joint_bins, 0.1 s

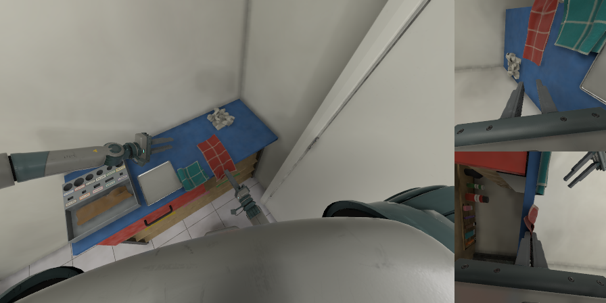R joints -15 -2 -6 70 -25 39 107, 488 -89 782, 94 35 4, -3 -1 100, 3. L joints 71 50 -116 98 -38 -4 -151, 637 175 937, 48 -65 -59, -48 36 -80, 30. Torso joints 897. Base. Head -12 58. Camera 121 -12 1608, 51 -11 -85, -21 -98 0

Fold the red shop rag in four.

125 130 126 135 127 120 131 7 128 128 128 128 128 128 128 59 128 128 128 128 128 128
